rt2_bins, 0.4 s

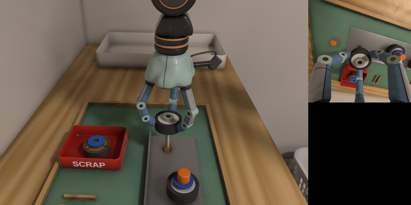R 441 58 108, -1 0 -100, 9 100 0, 52, tips 0 -33 147, 30 18 146, -30 17 146. Base. Camera 389 488 422, 16 -83 -54, -98 -19 1

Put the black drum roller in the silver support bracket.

0 128 128 99 128 128 128 187 128 128 128 128 128 128 128 128 128 128 128 128
